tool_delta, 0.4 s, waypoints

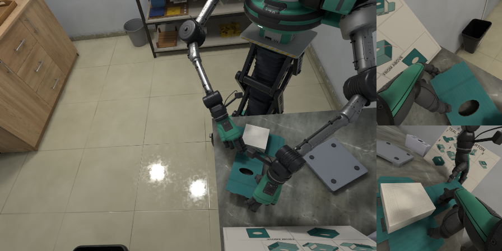R 112 806 415, 24 96 -17, 31 -24 -92, 65, tips 15 3 124, 23 83 125, 6 82 125, -10 40 66, -21 39 60. L 140 785 217, -12 95 30, 41 -23 88, 83, tips 15 0 125, 24 -97 126, 7 -98 125, -10 -40 66, -21 -39 59. Base. Camera 834, -10 83 54, 99 12 0

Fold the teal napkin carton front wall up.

R499496509500500500483t500512500i500493500m500494499r500500497l501500497 L495504519497500499501t500502500i500501500m500502500r500500500l501500501 B500500500
